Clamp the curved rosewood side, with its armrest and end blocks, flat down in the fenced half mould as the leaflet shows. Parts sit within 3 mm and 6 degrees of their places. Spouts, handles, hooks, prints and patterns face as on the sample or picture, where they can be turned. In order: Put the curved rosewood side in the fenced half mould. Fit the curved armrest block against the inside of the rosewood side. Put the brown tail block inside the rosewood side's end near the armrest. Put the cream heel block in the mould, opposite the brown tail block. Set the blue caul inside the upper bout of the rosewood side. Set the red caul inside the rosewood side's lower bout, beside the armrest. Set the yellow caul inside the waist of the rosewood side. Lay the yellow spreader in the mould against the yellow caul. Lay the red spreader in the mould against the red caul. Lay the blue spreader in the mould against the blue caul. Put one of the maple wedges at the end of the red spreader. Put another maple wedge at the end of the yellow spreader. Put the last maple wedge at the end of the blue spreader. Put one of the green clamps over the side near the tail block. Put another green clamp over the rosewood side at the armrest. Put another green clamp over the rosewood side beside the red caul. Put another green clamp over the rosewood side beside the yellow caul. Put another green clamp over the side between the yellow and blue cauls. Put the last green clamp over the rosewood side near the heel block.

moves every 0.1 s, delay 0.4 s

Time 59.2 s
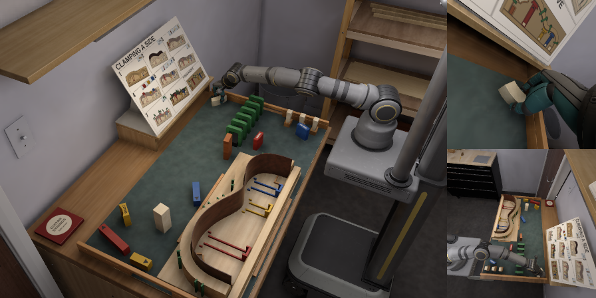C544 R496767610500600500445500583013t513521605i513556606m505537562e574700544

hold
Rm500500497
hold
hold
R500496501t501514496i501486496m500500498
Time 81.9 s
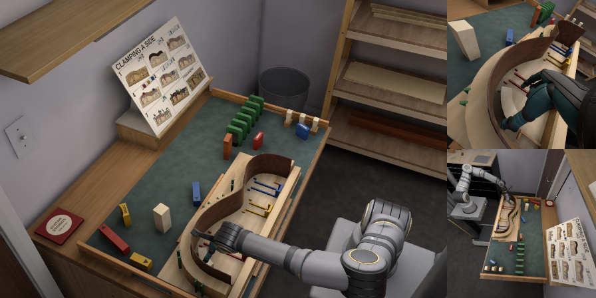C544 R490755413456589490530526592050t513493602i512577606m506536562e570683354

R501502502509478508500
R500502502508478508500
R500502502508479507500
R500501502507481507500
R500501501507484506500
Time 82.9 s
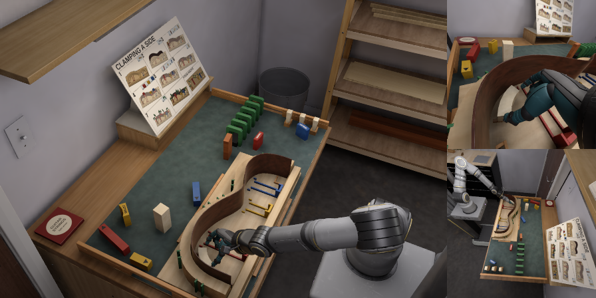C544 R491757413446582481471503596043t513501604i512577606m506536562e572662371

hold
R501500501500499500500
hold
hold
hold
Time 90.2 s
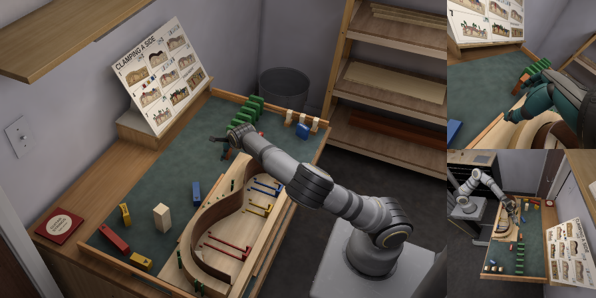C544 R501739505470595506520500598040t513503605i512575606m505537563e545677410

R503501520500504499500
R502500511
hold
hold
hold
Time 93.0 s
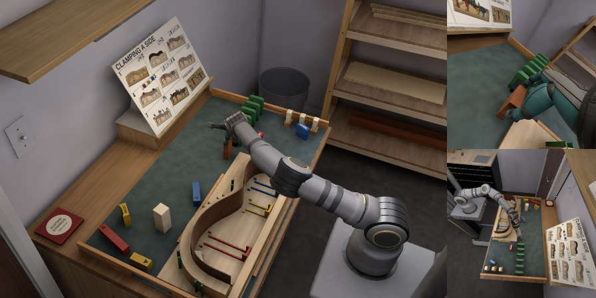C544 R505750527477597508533500594035t513506605i513573606m505537563e542692427

hold
Rt500503500i500496500
Rt500503500i500497500
Rt500503500i500496500
Rt500503500i500495500
Rt500503500
Ri500497499
Rt500508499i500493499m500500498
Rt500513498i501489498m500500497
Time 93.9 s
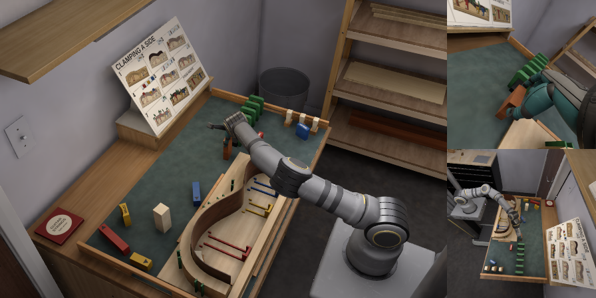C544 R505750527478597508533500594028t513510605i513567606m505537563e542692427

hold
Rt501513498i502486498m500500497
Rm500500497
hold
Ri501487498m500500497
hold
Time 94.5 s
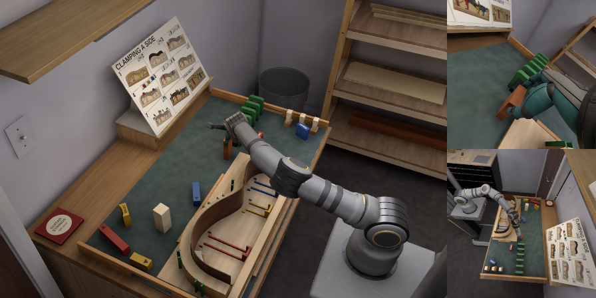C544 R505750527478597508533500594026t513512605i513566605m505537560e542692427

hold
R500496501t502521496i502480496m500500498
R500490500t503529493i503472492
R500480499t503529492i503471491m500501498
R500470495500498500500t503530492
R500461486500495500500m500501499
R500456474500492500500
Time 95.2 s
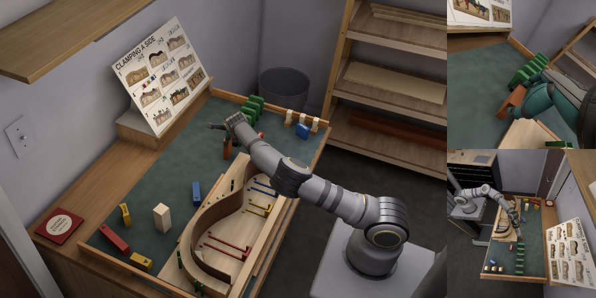C544 R505750527478597508533500594026t513512604i514565605m505537555e542692427

R499455460500487500500e509460462
R499459448500484500500
R499466440500480500500
R499472435499479500500
R499478432499478500500
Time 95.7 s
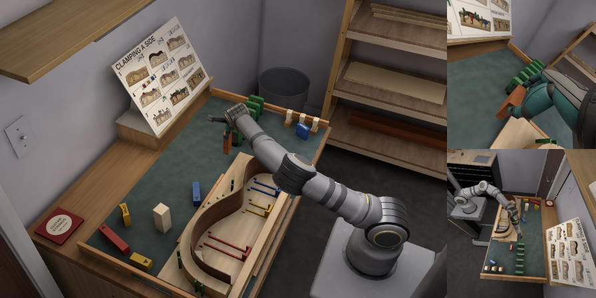C544 R505737521477597507527500596026t513513605i513565605m505538553e544681420

R498482431499478499500
R498485430499477499500
R498487429500477499500
R498487429500477500500e549474472
R498488429499477500500e549479475
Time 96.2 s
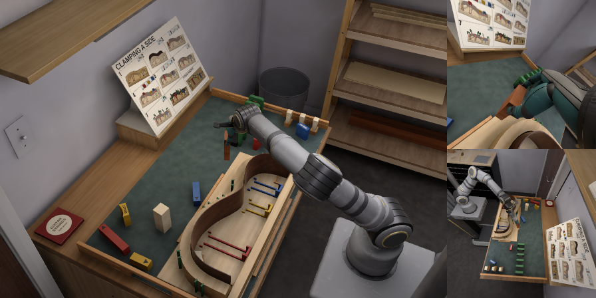C544 R504724496475597501500499600026t513513605i513565605m505538553e556662400

R498488430499477500500
R498488430499476499500
R498488430500476499500
R498487429499477500500
R497487429499477500500
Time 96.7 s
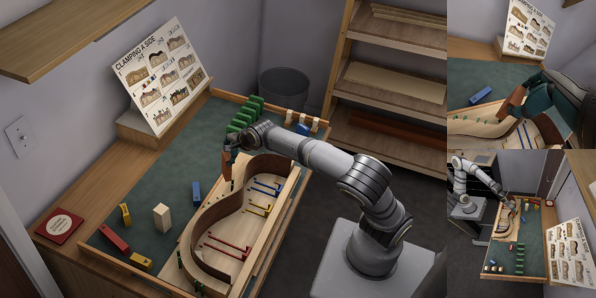C544 R503718467477597493468499595026t513513605i513565605m505538553e576652388

R497486429499477500500
R497487429500477500500
R497489430500477500500
R497494430500477500500e526500496
R497500433499478500500
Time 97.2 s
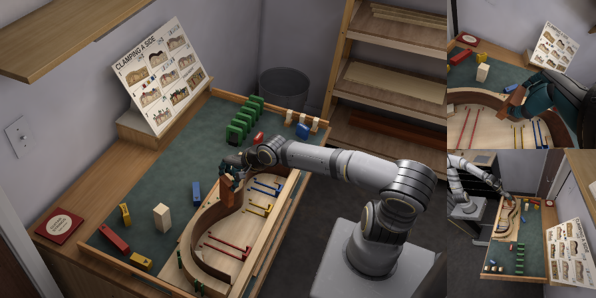C544 R502713437481597485439500579026t513513605i513565605m505538553e593649381

R498509442499481500500
R498519453499484500500
R499529469500489500500
R499538482499493500500
R499547492
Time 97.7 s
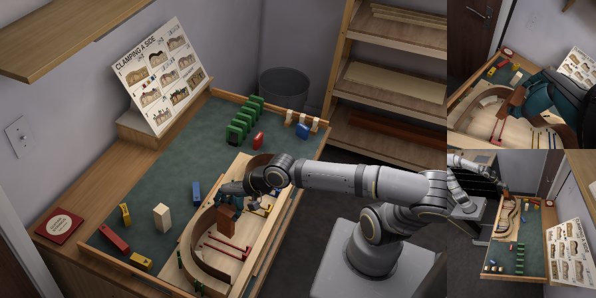C544 R501711408487597481417500556026t513513605i513565605m505538553e603650378

R499553498
R500551500500500500500
R500543501t504530491
R500530501
R500519501
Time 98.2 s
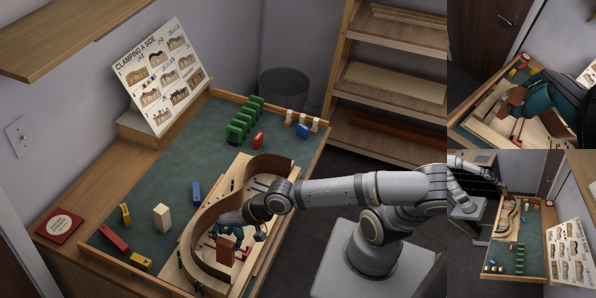C544 R501725397489597479410500545026t513513605i513565605m505538553e599648383

R500511501
hold
R500502501
hold
R500500501
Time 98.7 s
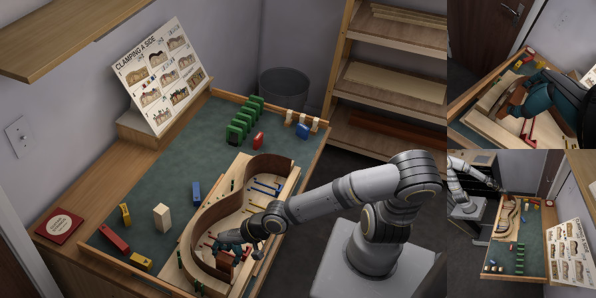C544 R501740397489597479411500545025t514513605i513565605m505538553e591647388

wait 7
R499499502
hold
Rt502529492
R500500501
hold
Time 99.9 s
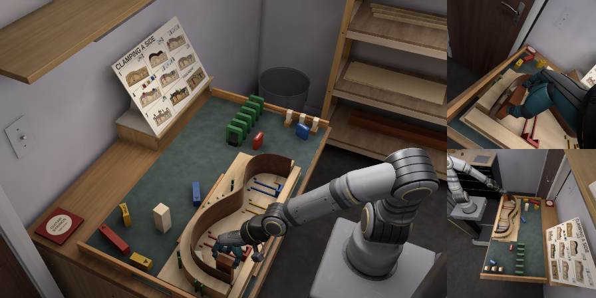C544 R501741397489597479411500545025t514513605i513565605m505538553e591647389

hold
R500503498500499500500
R501506495
R501508493499499500500
R501508493497499500500
R501506494496500500500
R500504496496500500500
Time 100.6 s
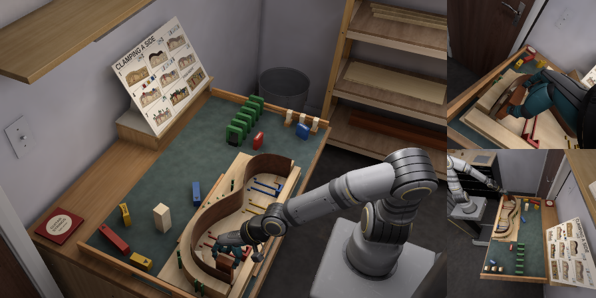C544 R501742396489597479410500544026t514513605i513565605m505538553e590647389

R500503497
R500504499
R500505500
R500506500501500500500
R500507500502500500500
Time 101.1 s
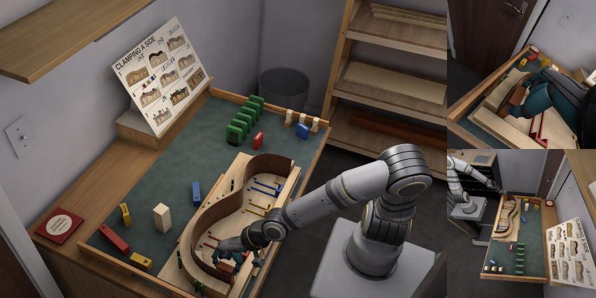C544 R501744393490596475410502544026t514513605i513565605m505538553e588647392

R501507500504500500500
R500505500
R500503500
R500501501t501529492i503471491
hold
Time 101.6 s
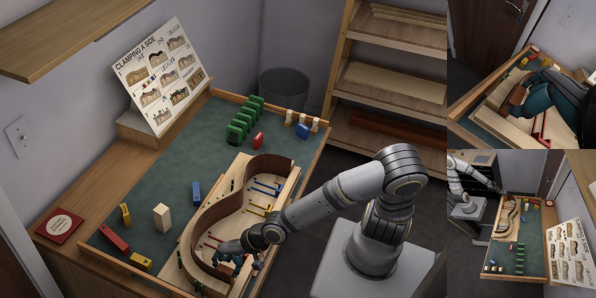C544 R501747393489597477410500544026t514513605i513565605m505538553e587647391

hold
hold
R500500501
hold
hold
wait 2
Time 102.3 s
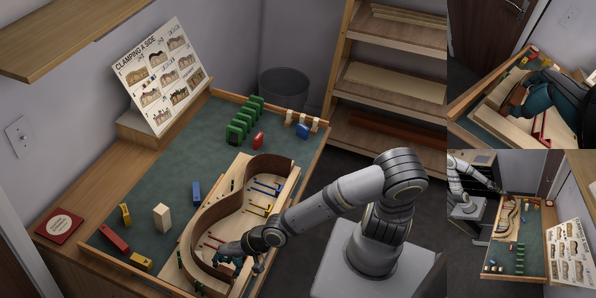C544 R501748393489597479410500544026t514513605i513565605m505538553e586648390

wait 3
Rt500521495i502479495
Rt500506499i501494499
Rt500499500i500501500
Rt500499500i500501500
Rt500498500i500501500
Rt500498500i500502500
Rt500493500i500506500m500499502
Ri500507500m500499505
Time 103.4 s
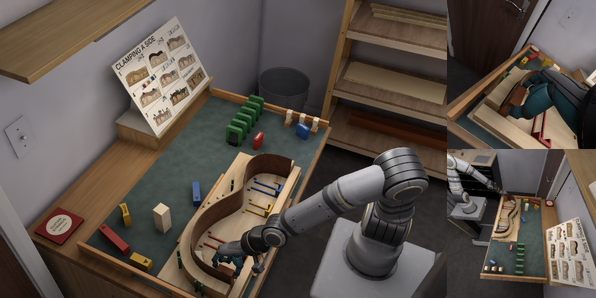C544 R501748393489597479410500544028t514511604i513567605m505538553e586648390

Rt499496500i500504500
Rt499500500i500501500m500500505
R500498501i500499500m500500505
R500495501
R500489501t500503500i500497500
R500480502t500508500i500492500
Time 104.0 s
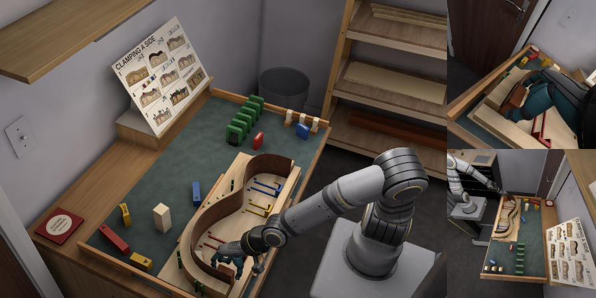C544 R501748393489597479410500544038t513505605i513574605m505537558e586648390

R498471503t500502500i500498500
R492468509500501500500t501507500i501492500
R484471517501502500500t500498500i500502500
R473481530502503499500
R463490540502504499500
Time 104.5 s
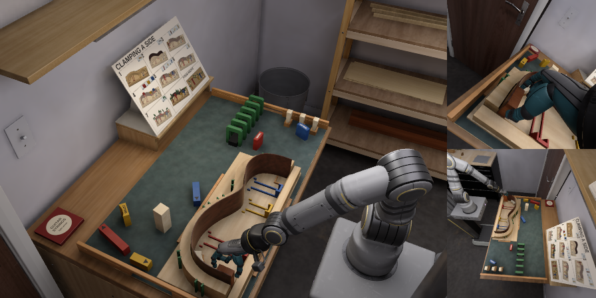C544 R501744393489597479410500544030t513510605i513569605m505537562e590647387

R455498548503505499500i500502500
R451503552503506499500
R450506554503506499500e444523502
R449508555502506498500
R449508555502506498500
